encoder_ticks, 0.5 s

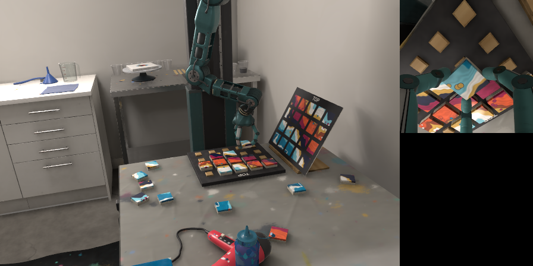R joints -57 -23 100 24 -108 39, 97 100 82, 1 0 -100, 95 32 1, 58, tips 0 -37 152, 32 19 152, -33 19 152. Torso joints 840. Base. Camera 1451 -321 705, -92 15 -37, 18 98 -6
1403,1787,3185,2322,816,2493,58,0,-37,152,32,19,152,-33,19,152,840,0,0,2048

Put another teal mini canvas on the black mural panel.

1400,1783,3185,2333,821,2504,43,0,-31,151,25,14,150,-24,14,150,840,0,0,2048
